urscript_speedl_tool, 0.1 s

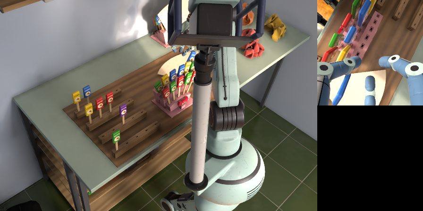R 165 973 1292, -29 91 -30, -68 2 73, 34, tips 0 -25 146, 21 13 146, -22 13 146. Base. Camera 1242, 4 73 69, 100 -6 0

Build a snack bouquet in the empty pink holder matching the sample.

speedl(in_tool([0.189, 0.042, 0.106, 0.01, -0.25, -0.04]), a=5)
rq_move(195)
set_thumb([0.000, 0.000, 0.000])
set_index([0.000, 0.000, 0.000])
set_middle([0.000, 0.000, 0.000])
set_base([0.000, 0.000, 0.00])
